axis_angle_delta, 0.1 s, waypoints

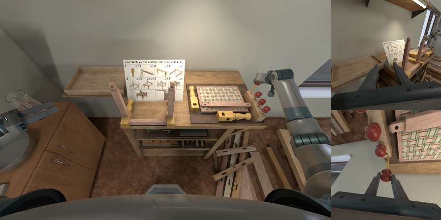R 794 -620 193, 67 -26 -70, 34 94 -2, 38. L 517 559 274, 75 -61 -24, -59 -79 16, 54. Base. Head 0 54. Camera 128 1 794, 58 0 -81, 0 -100 0

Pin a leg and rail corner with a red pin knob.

right position: -2.3 6.5 1.7; rotation: -0.95 -0.31 0.00 7.9; gripper: 2.8
left position: 0.0 0.0 0.0; rotation: -0.67 0.30 -0.68 0.2
base: 0.0 0.0 0.0
head: -0.4 -0.3
